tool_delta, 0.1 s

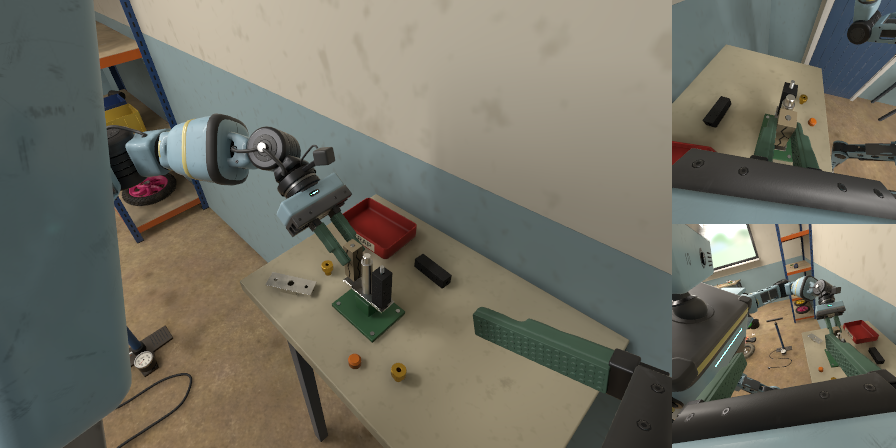R 45 216 90, -68 29 68, 71 0 71, 110. L -7 424 404, 56 55 -62, -75 1 -67, 20. Base. Camera 541, -5 67 74, 100 7 0

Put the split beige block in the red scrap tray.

R500500500 L527501482500500500480 B500500500
